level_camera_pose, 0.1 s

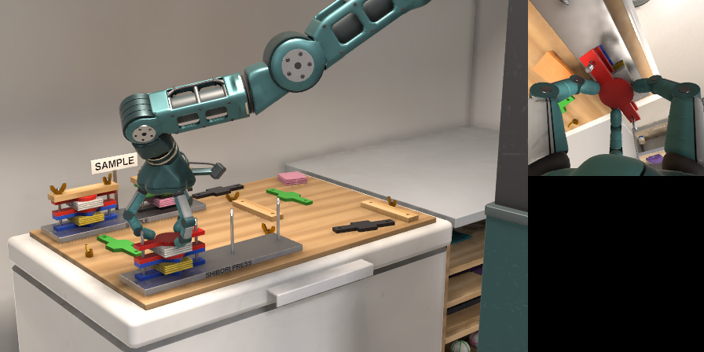R -171 531 1463, 1 100 1, -39 1 -92, 51, tips 0 -34 139, 31 18 142, -27 16 137. Base. Camera 618, 0 27 96, 100 1 0
R457633616501600501461501408051t500500500i500500500m500500500 B500500500

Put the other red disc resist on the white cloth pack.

R457633616501600501461501408062t500496506i504502506m495503505
